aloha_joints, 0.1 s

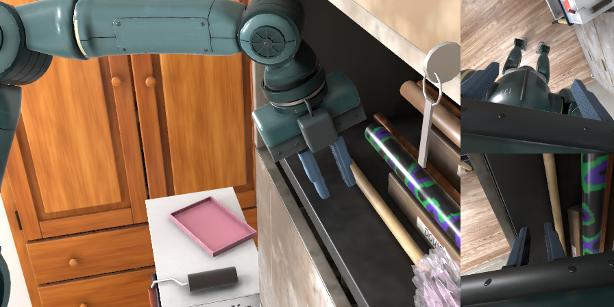R joints 151 -1 108 80 36 72 65, 375 -569 1335, 24 -25 -94, 66 -66 35, 23. L joints 163 2 -112 63 -17 111 -120, 288 -12 1451, 0 0 -100, 0 -100 0, 110. Torso joints 463. Camera -195 -819 1732, 71 49 -50, 55 -83 -5
[2.849, 0.035, -1.963, 1.104, -0.304, 1.938, -2.092, 1.00, 2.629, -0.024, 1.886, 1.396, 0.632, 1.264, 1.141, 0.21, 0.463]

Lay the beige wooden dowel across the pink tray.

[2.849, 0.036, -1.963, 1.105, -0.304, 1.939, -2.092, 1.00, 2.588, 0.032, 1.895, 1.323, 0.654, 1.249, 1.154, 0.20, 0.463]
